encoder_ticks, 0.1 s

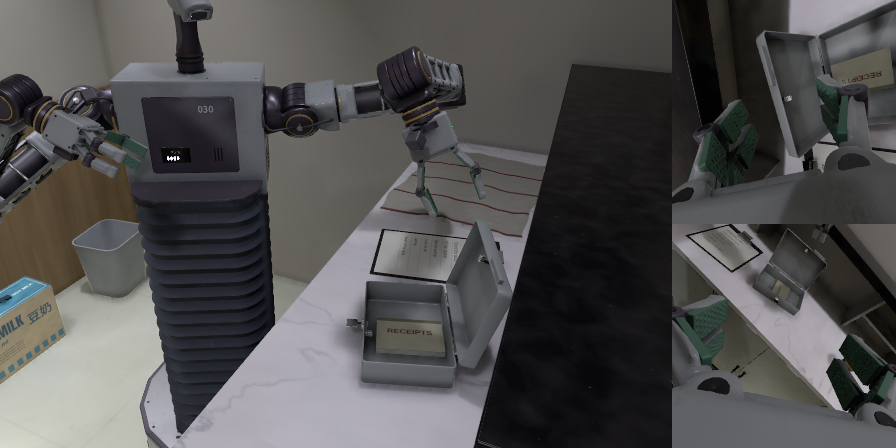R joints 42 43 -14 136 -82 78 -26, 405 -54 1256, 17 86 -47, 96 -3 29, 112. L joints -22 100 44 112 -104 98 12, 521 526 1226, 34 39 -86, -12 -88 -45, 75. Torso joints 368. Camera 1341 253 1638, -87 7 -49, 7 100 1
2523,2534,1883,3594,1111,2931,1752,112,1793,3184,2547,3326,865,3161,2182,75,368

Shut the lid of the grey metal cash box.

2522,2534,1883,3594,1111,2931,1751,112,1680,3297,2541,3213,884,3127,2188,68,369
